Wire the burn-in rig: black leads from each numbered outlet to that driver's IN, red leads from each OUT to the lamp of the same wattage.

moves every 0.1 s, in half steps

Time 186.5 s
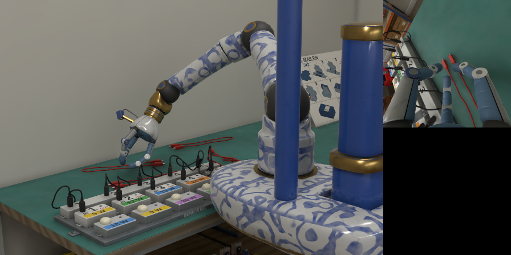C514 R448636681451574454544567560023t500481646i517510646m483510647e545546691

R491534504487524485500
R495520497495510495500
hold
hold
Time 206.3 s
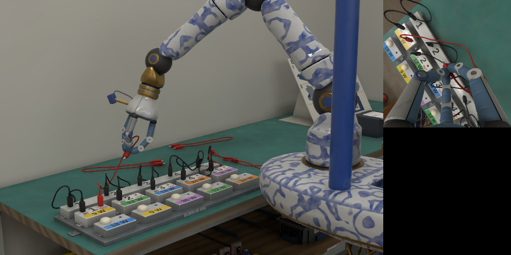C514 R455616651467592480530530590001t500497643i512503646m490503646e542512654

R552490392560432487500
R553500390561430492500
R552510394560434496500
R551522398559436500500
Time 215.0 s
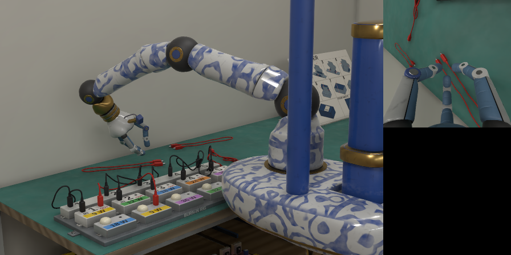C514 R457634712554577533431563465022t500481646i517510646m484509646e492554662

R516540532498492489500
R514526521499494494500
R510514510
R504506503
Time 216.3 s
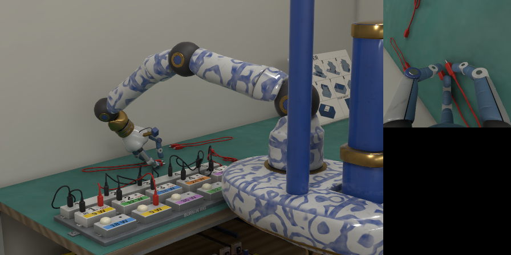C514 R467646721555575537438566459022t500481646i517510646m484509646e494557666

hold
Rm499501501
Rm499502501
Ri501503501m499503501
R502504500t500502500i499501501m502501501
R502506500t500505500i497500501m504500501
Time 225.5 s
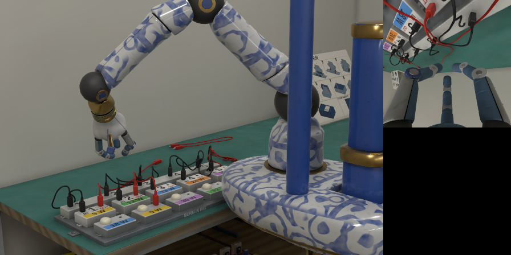C514 R446614645512579560405492529023t500481647i517510647m483510647e505517616

R456490577491446445500
R465490564491452451500
R474488546492460460500
R484486531492470468500
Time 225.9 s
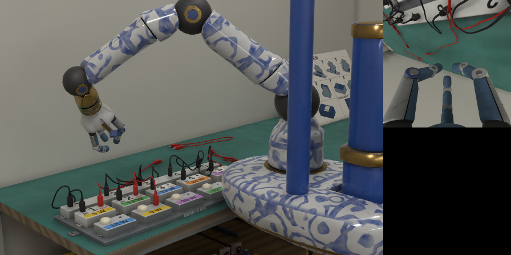C514 R439612657519578560404526497023t500481647i517510647m483510647e498524625

R491490515495482483500
hold
hold
hold
hold
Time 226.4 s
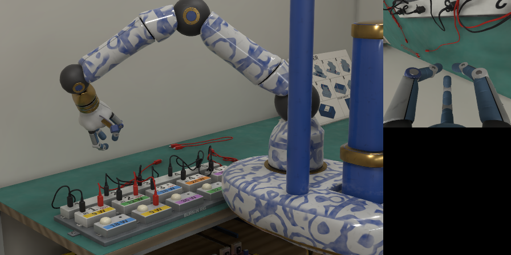C514 R438611659520578560405531491023t500481647i517510647m483510647e498525626

B500497500
B500488500
B500475500
R503498505500500500500 B500463500
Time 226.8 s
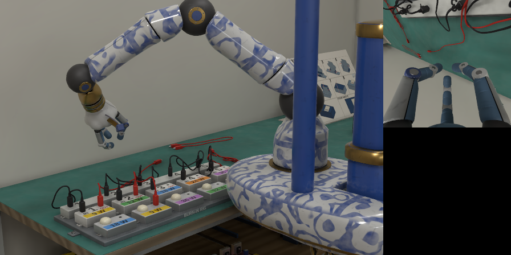C514 R443611663520578560405531491023t500481647i517510647m483510647e501525630

B500453500
B500446500
B500441500
B499439500
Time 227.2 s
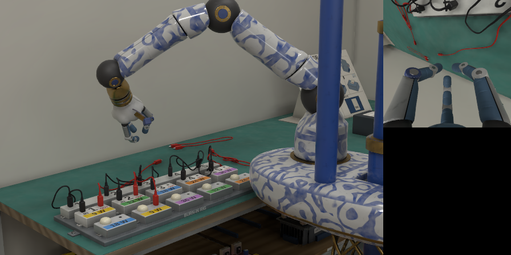C514 R460611680520577560405531491023t500481647i517510647m483510647e517525645

B499442500
B500447500
B500454500
B500464500
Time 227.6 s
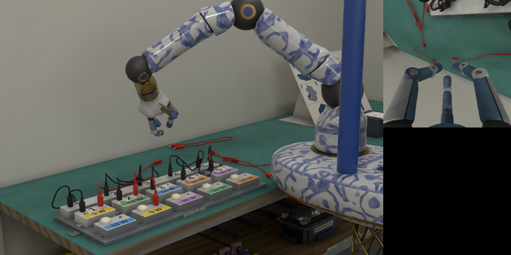C514 R476611695520578560405531491023t500481647i517510647m483510647e534525661

B500475500
B500488500
hold
hold
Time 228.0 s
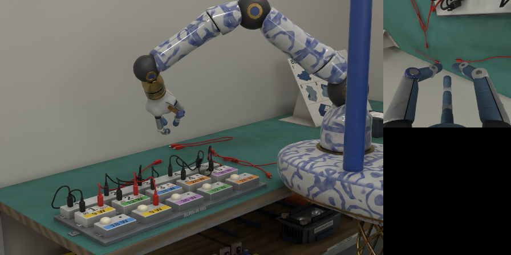C514 R480611698520578560405531491023t500481647i517510647m483510647e539525665

hold
hold
hold
R493484496t500499500i501500500m499500500
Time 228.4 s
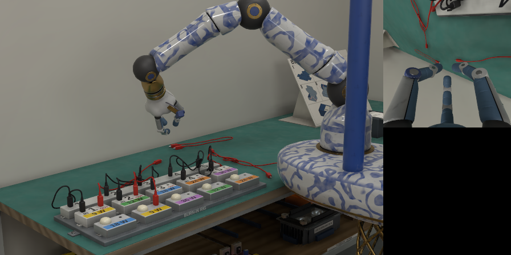C514 R480611698520577560405531491023t500481647i517510647m483510647e539525665

R484474497499494494500t500497500i502501500m498501500
R473502511498474477500
R463542531498454459500
R458574547496442446500
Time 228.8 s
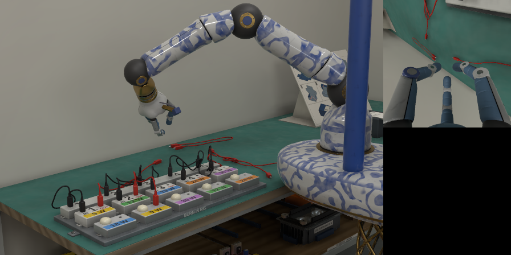C514 R473614701522574564419550470028t500478647i519511647m481511647e535531666

R459588553495438442500
R465590554495442444500
R473584552494450448500
R482572547496458456500
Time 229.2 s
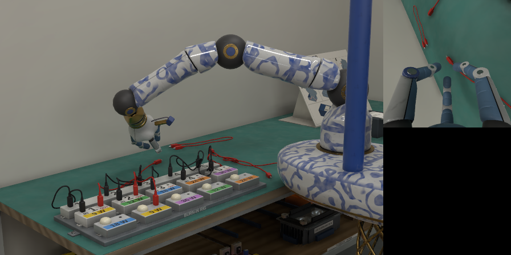C514 R466632712525567570462573444028t500478647i519511647m481511647e525552670

R490558541496468469500
R498542532498480479500
R501528525500490490500
R502514513
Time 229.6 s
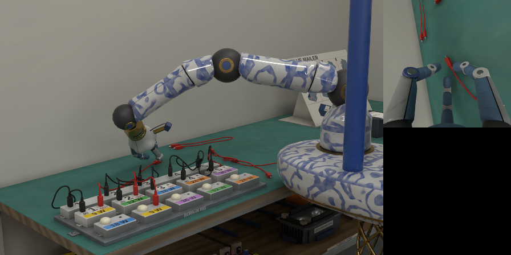C514 R465640719524564573480577439028t500478647i519511647m481511647e522562672

R503506507500498500500
R502502502
hold
hold
R504506523500494500500
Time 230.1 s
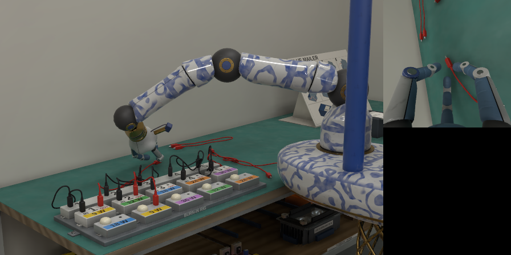C514 R465640719524564573480577439028t500478647i519511647m481511647e522562672

R508516542500490500500
R511524539500492500500
R508526520
R504524511
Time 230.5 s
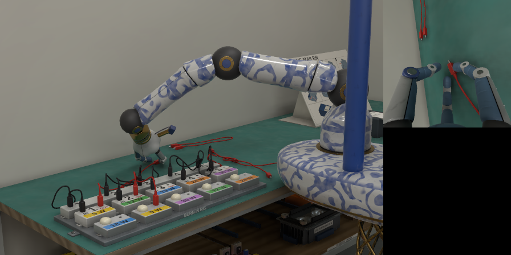C514 R467645726520564574483577438028t500478647i519511647m481511647e523562676

R503518505
R502510500
hold
Ri501503500m500503500
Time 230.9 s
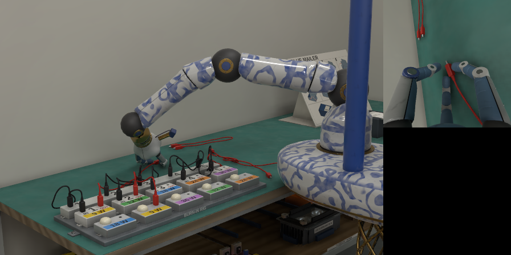C514 R467647727520564574483577438026t500478647i518508646m481509646e523563676

hold
Rt500503500i498502501m503501500
R502508500t500506500i497500501m504500501
R502510500
R500510502t500506500i496500501m505500501
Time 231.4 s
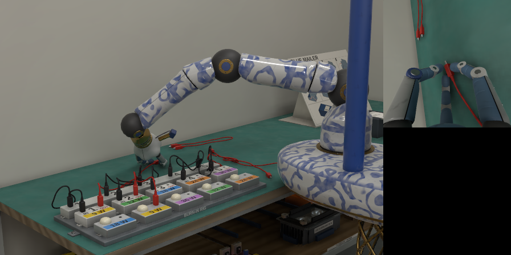C514 R467647726520564574483577438018t500483647i516505646m484505646e523563676

R500508502t500505500i495501501m505501501
Rt500505500m505501501
Rt500505500i495501501m506501501
Rt500505500i499504500m501503500
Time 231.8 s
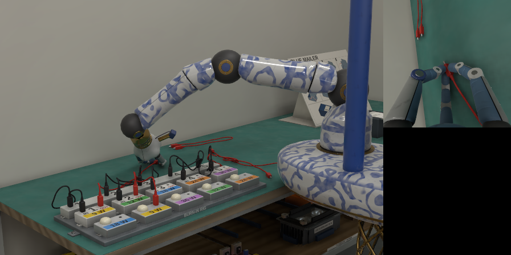C514 R467648727520564574483577438009t500489647i513503647m487503647e523564676

Rt500506500
Rt500504498i492500497m509499497
Rt500511493i482494491m519493490
Rt500518488i473488483m528487482
Rt500520487i472488481m528487480
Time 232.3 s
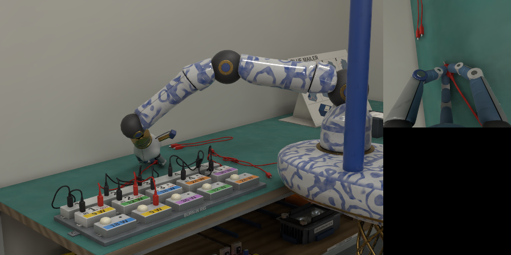C514 R467648727520564574483577438005t500492646i512503646m489502646e523564676

Rm528488480
Rt500518488
Rm527489481
Rt500517489
hold
R500498500
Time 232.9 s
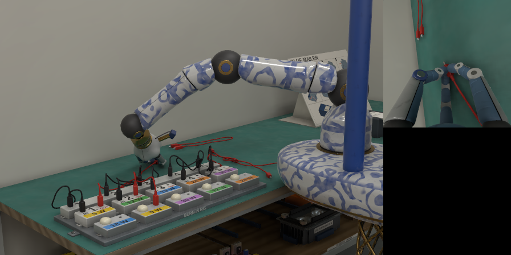C514 R467648727521564574483577438004t500493645i512502646m489502646e523564676

R500490500
R500482500t500516490m528490480
R500472498499502504500t500514492i472488480
R500460492500512518500
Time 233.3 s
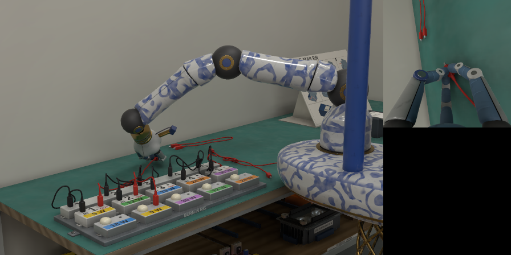C514 R467643727520565574480576438002t500496644i512503646m490503646e523561676

R497450483503522537500
R499446463505536558500
R504448442504548572500t500512492i471488479m528489479
R514454419501554578500
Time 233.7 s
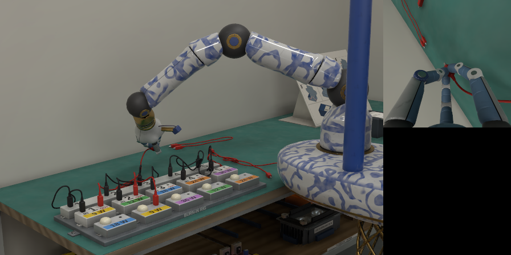C514 R467633717510570571433557453002t500496644i512503646m490503646e528545672

R527462407497556577500e541414459
R541470398493558576500e548416455
R554474393491560576500e554418446
R563478390488558569500t500512493i470489479m529489479
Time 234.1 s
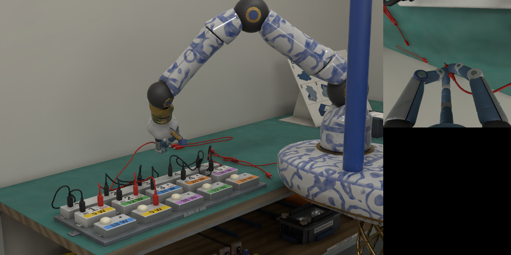C514 R477626695497576565401507487002t500496644i512503646m490503646e538527661

R571482392487556565500
R577486393483554562500
R580490396482552558500
R584494398481552555500
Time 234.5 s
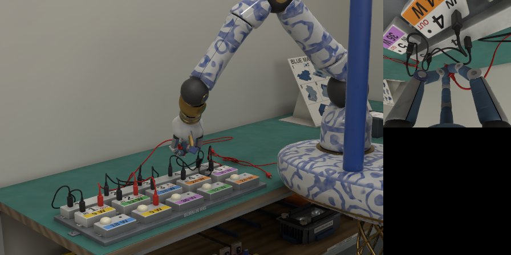C514 R494624673485579559411463527002t500496644i512503646m490503646e552513649

R585498403480552551500t500515490i473488481m527488480
R583502413480548547500
R577508424481544543500
R564516437480538537500
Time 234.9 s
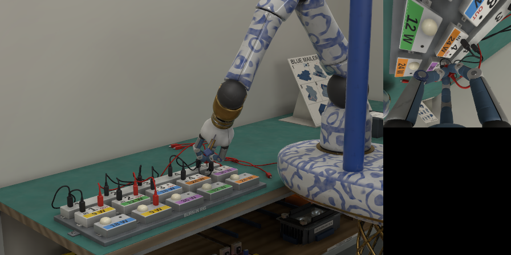C514 R511625655476581554442444559002t500496644i512503646m490503646e565507641

R553522451482534531500
R535524470487526522500
R520524484491516513500
R509518494
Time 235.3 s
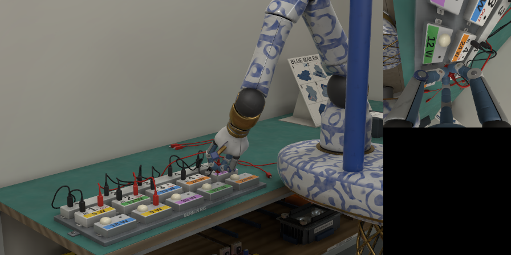C514 R517630649473582551461443572002t500496644i512503646m490503646e568507636

R505510497498502502500
hold
hold
hold
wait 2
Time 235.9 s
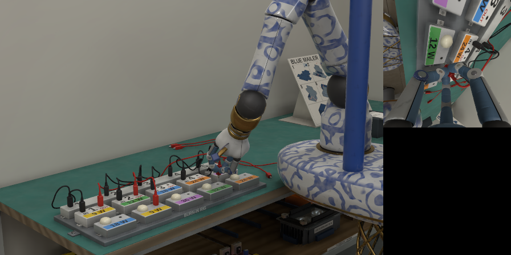C514 R517631649473582550461443572002t500496644i512503646m490503646e568507635

R496514499506500491500
R492526498511500484500
R492526498511500488500
R498516500
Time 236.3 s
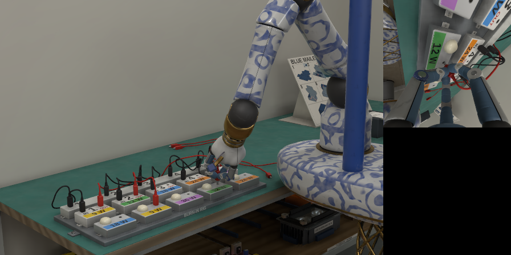C514 R516635649479581556457441569002t500496644i512503646m490503646e562512632

R502512500
R500514500
R500518502
R500518502t500512492
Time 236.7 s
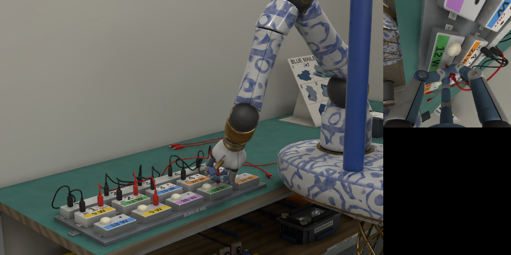C514 R517637649479580556457441569000t500499642i511505646m490502646e561513631

R500516502
R499512504
Rt500509494m527490481
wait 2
R499502504t500507496i477490485m523491484
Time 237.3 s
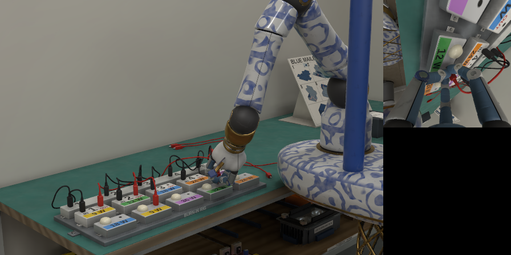C514 R516638648479580556457441569000t500501641i510502645m490500645e560514630

R500498502t500497501i488496493m512497493
R500496500t500486505i501504500m499505500
R500492502496500497500t500482505i506507501m494507501
R498486508477500491500i507508502m494507501
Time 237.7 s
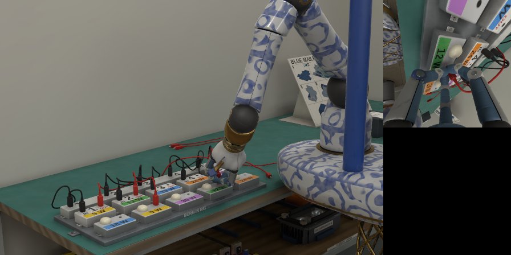C514 R516637648480581555457442569007t500490644i511504645m488502645e560513631

R497480516456500483500i506507502m495507501
R495478517447500481500i502503501m498505501
R493478517447500481500i500501500
R493480515447500481500i499499500m501501500
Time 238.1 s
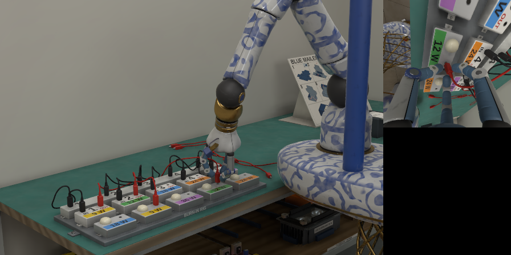C514 R516634650491597525451474584021t500482646i516510647m484509647e563505652

R493482515449500482500
R494486509465500489500
R497492504
R500498500496500499500
